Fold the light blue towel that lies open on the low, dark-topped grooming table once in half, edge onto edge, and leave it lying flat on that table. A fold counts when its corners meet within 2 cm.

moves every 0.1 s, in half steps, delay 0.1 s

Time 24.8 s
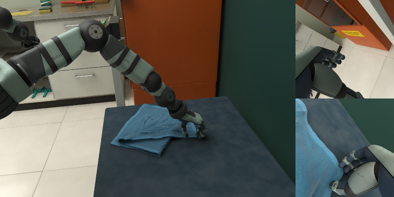C529 R531644438500600501599500510028t512519604i518559605m503560605r490560603e457546429 L396591490499600500468500405080t513510603i518411604m503411605r489410602e330514463

hold
R495502498t500502500i500499500m500499500r500497500
R492502497t500505500i500496500m500496500r500495500
R490502498t500505500r500494500
R490502498t500504500i500496500m500496500r500494500
R490502498t500504500i500496500m500496500r500495500
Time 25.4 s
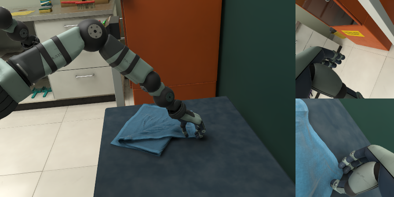C529 R530644438500600501599500510021t512523604i518556605m503556605r490555603e457545429 L397591490499600500468500405080t513510603i518411604m503411605r489410602e330514463

R490502498i500496500m500496500r500495500
R488502497t500503500i500496500m500496500r500495500e493504510
R488502497t500503500i500496500m500496500r500495500
R490502498t500503500i500496500m500496500r500494499
R491500500t500503500i500496500m500496500r500494499
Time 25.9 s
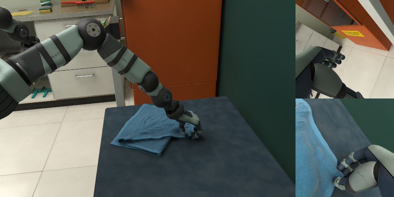C529 R529644438501600501599499510010t512529604i518551605m503550605r490548603e456545430 L397591490499600500468500405080t513510603i518411604m503411605r489410602e330514463

R486490504t500503500i500495500m500496500r500494500
R479476512t500504500i500495500m500496500r500495500
R471456522t500505500i500494500m500495500r500495500
R461440531t500506500i500494500m500495500
R450436536t500506500i500493499m500495500
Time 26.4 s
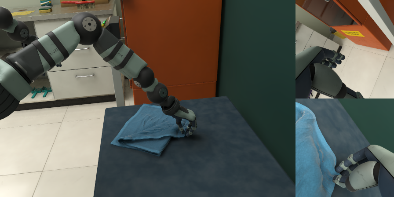C529 R524638441500600501599500510002t512531605i518546606m503545605r490539602e450536432 L397591490499600500468500405080t513510603i518411604m503411605r489410602e330514463

R442438542t500507500i500492498m500495500
R437446549t501508499m500494499
R435454554t501511497i499493498m500497499
R436468562t502518494i498491496m501493497
R439482569t503523493i498489496m501492497
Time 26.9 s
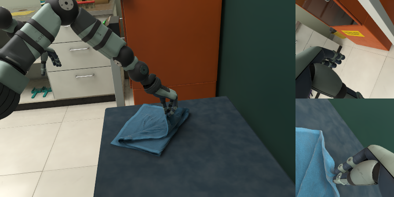C529 R508624454500600501599500510000t511531606i519542605m503542607r490538602e433525437 L397591490499600500468500405080t513510603i518411604m503411605r489410602e330514463

R448498570
R457510564
R467516548m501493496
R477514532
R487508515
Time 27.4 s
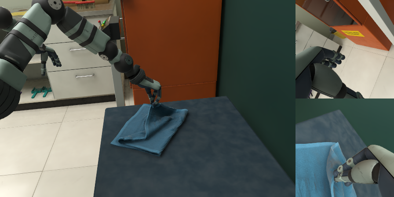C529 R496626470500600500599500510000t511534606i519536603m502542607r490538602e426528443 L397591490499600500468499405080t513510603i518411604m503411605r489410602e330514463

R494502505
hold
hold
hold
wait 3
R493504510
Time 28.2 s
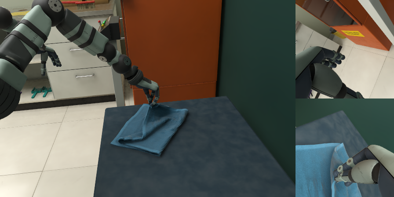C529 R496627472500600500599500510000t511535606i519536603m501543607r490538602e425529443 L397591490499600500468500405080t513510603i518411604m503411605r489410602e330514463

R489514520
R485526533
R483532541
R487538543
R493540543
